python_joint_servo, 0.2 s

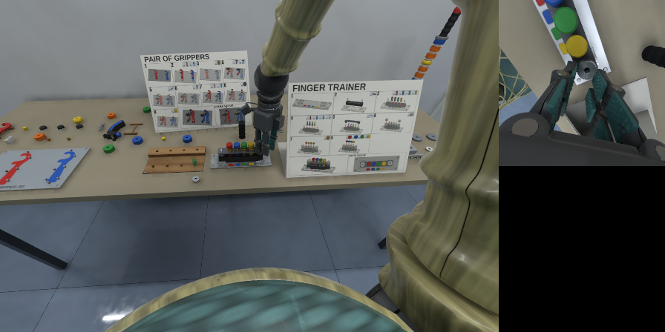R joints 159 1 0 124 -1 -34 144, 602 -226 80, 1 0 -100, 59 -81 0, 24. Torso joints 422. Base. Head -17 46. Camera 127 -23 512, 67 -21 -72, -29 -96 0
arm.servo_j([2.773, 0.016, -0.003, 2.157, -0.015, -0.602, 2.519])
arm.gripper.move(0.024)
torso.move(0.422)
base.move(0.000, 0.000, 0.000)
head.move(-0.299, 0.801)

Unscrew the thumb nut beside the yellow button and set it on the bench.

arm.servo_j([2.757, 0.132, 0.060, 2.135, -0.243, -0.632, 2.211])
arm.gripper.move(0.021)
